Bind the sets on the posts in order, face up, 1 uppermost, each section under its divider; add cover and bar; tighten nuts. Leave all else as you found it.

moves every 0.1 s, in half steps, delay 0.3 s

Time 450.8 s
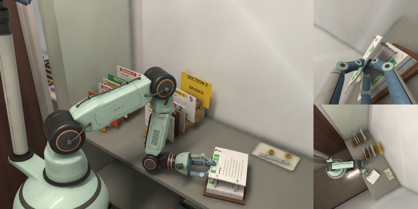C532 R555715483595488472510599492000t500491645i506505644m495505644e502637508

R497520501506500518500
R500516500506500518500i478486482m522484481
R500514500505500513500t500516491i482489487m517487487
R500508500503500508500t500506497i494496496m506495496
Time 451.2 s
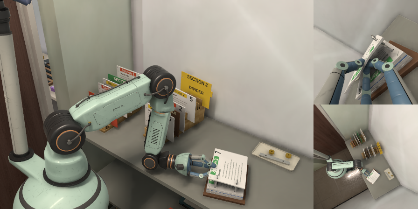C532 R555719483596497471501600495000t500491645i506505644m495505644e501634508

Rt500499500i501500500m499501500
Rt500497500i502501500m498502500
Rt500497500i503502500m497502500
hold
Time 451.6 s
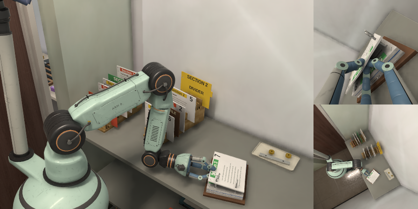C532 R555721483596506472493600498002t500490646i506505645m494505645e501631507

hold
Rt500500499
R499500502
R490500504m499500500
